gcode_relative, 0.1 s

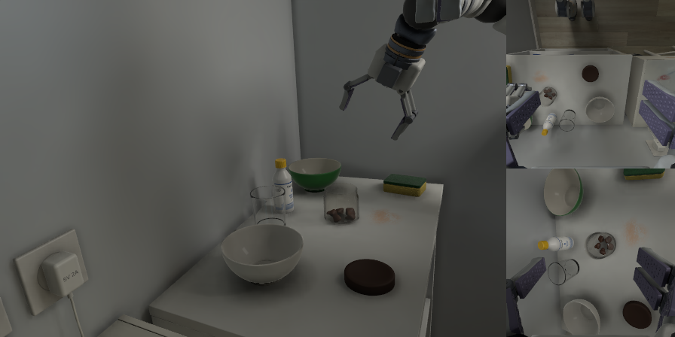R 464 -114 239, 44 -23 -87, -89 2 -46, 110. L 329 102 413, 0 0 -100, 0 100 0, 120. Camera 296 672 406, 48 -82 -31, -88 -47 -10

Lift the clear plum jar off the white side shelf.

T1 G91 G1 X6.4 Y3.3 Z-16.4 A-6.4 B0.1 C7.4 S110.0
